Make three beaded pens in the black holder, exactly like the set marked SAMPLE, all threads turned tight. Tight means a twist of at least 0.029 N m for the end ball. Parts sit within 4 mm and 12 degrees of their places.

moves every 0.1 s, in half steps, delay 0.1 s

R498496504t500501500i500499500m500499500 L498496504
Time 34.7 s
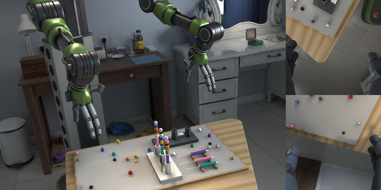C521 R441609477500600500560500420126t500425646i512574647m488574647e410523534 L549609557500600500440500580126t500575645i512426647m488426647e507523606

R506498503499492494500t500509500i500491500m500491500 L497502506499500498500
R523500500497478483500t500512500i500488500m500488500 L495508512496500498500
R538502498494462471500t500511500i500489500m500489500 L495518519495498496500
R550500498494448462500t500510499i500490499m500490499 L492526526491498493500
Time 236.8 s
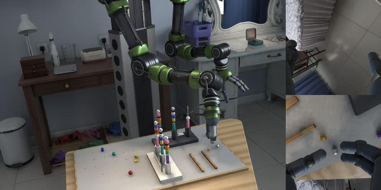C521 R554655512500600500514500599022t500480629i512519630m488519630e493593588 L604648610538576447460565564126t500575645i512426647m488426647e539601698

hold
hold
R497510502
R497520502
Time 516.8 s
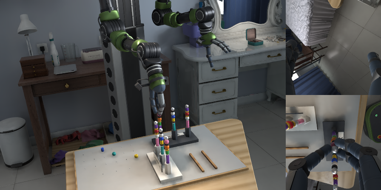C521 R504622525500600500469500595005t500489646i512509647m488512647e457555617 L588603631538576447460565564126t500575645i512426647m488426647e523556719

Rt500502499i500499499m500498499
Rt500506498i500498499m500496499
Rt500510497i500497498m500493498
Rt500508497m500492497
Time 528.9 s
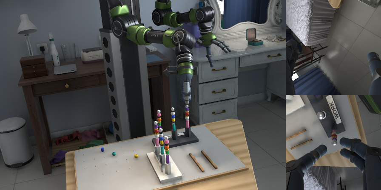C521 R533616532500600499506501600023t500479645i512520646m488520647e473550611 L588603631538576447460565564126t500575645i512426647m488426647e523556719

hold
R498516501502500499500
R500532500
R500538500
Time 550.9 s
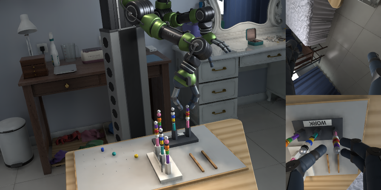C521 R531623532500600501595500530024t500479645i512520646m488520647e491534593 L588603632538576447460565564126t500575645i512426647m488426647e523556720

R504496502498436501500
R501496502498430501500
R498496501498446501500
hold
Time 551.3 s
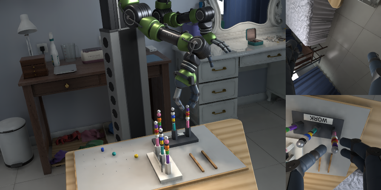C521 R532622532500600501582500557024t500479645i512520646m488520647e487540599 L588603632538576447460565564126t500575645i512426647m488426647e523556720

hold
hold
hold
hold
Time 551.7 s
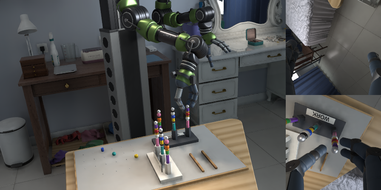C521 R532622532499600500576500565024t500479645i512520646m488520647e486541600 L588603631538576447460565564126t500575645i512426647m488426647e523556719

Rt500504500i500497500m500496500
Rt500505500i500496500m500495500
Rt500505500m500495500
Rt500505500i500496500m500495500
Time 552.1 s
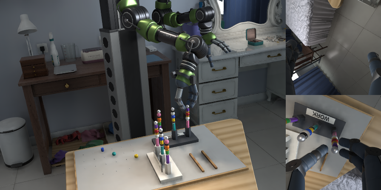C521 R532622532499600500576500565016t500483645i512517646m488516647e486541600 L588603632538576447460565564126t500575645i512426647m488426647e523556719

Rt500505500i500496500m500495500
Rt500505500i500496500m500495500
Rt500505500i500496500m500495500
Rt500501500i500496500m500498500
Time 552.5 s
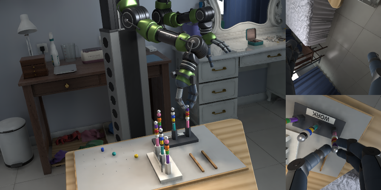C521 R532622532499600500576500565007t500488646i512512646m488512647e486541600 L588603632538576447460565564126t500575645i512426647m488426647e523556719

Rt500499500i500496501m500500499
Ri500496500m500500499
Ri500495500
Rt500502499i500499499m500499499
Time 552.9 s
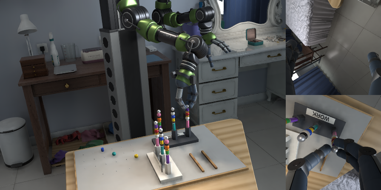C521 R532622532499600500576500565006t500487646i512508647m488512647e486541600 L588603632538576447460565564126t500575645i512426647m488426647e523556719

Rt500505498i500498499m500497499
hold
Rt500503499
Rm500496499
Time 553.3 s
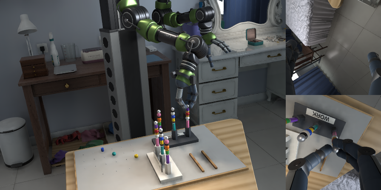C521 R532622532499600500576500565003t500489645i512507646m488512646e486541600 L588603632538576447460565564126t500575645i512426647m488426647e523556719

R499498503499502498500
R499498503499514498500
R498498504500530500500
R497498502500542500500
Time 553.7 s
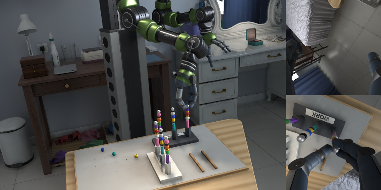C521 R532622532500600500580500561003t500489645i512507646m488512646e486540600 L588603632538576447460565564126t500575645i512426647m488426647e523556719

R497498502500546500500
R498498501500536500500
hold
hold
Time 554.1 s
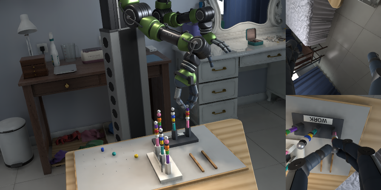C521 R532622532500600500590500543003t500489645i512506646m488512647e489537596 L588603631538576447460565564126t500575645i512426647m488426647e523556719

hold
hold
hold
R498500501500510500500t500501500m500498500
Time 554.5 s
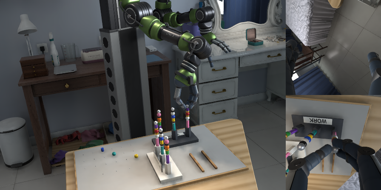C521 R532622532500600500591500542003t500489645i512506646m488512647e490536596 L588603632538576447460565564126t500575645i512426647m488426647e523556720

R496500500500518500500t500501500m500499500
R496500500500524500500t500498500i500502500m500502500
R493500500500522500500t500497500i500503500m500503500
R494500501500516500500t500495500i500505500m500504500
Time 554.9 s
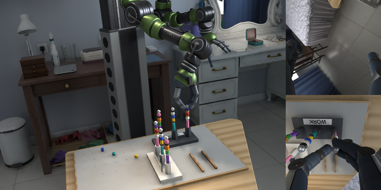C521 R532623532500600500594500534004t500488645i512507646m488513647e491535594 L588603632538576447460565564126t500575645i512426647m488426647e523556719

Rt500492500i500512501m500508500
Ri500514501
Rt500495500i500512501m500504500
Ri500505500
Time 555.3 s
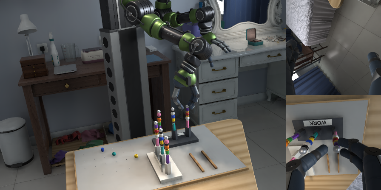C521 R531623532500600500596500529023t500480645i512520646m488520647e491533593 L588603631538576447460565564126t500575645i512426647m488426647e523556720

Ri500501500
Ri500499500
hold
R498494501t500495500i500504500m500504500
R498474504t500487500i500512500m500513500
R498448508500498500500t500483500i500517500m500517500
R494418517500494500500
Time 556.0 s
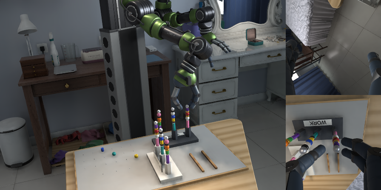C521 R531621532500600500596500529039t500471645i512527647m488527647e490535595 L588603631538576447460565564126t500575645i512426647m488426647e523556720

R491400528500490500500
R489402532500490500500t500497500i500503500
R491416531500492500500
R493444523
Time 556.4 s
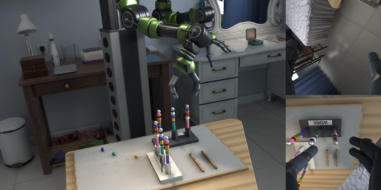C521 R531609535500600500595500533059t500462645i512538647m488537647e485541600 L588603632538576447460565564126t500575645i512426647m488426647e523556720

hold
hold
hold
hold
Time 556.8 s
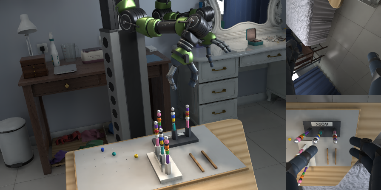C521 R530602538500600500594500534059t500461645i512538647m488538647e484543603 L588603632538576447460565564126t500575645i512426647m488426647e523556719

hold
hold
hold
hold
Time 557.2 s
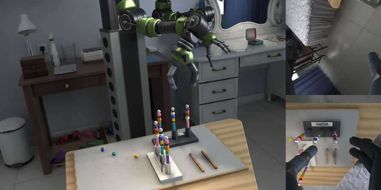C521 R530602538500600500594500534059t500461645i512538647m488538647e484543603 L588603632538576447460565564126t500575645i512426647m488426647e523556719

hold
hold
hold
hold
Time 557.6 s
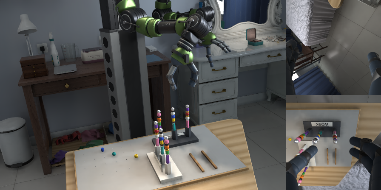C521 R530602538500600500594500534059t500461645i512538647m488538647e484543603 L588603632538576447460565564126t500575645i512426647m488426647e523556719

done
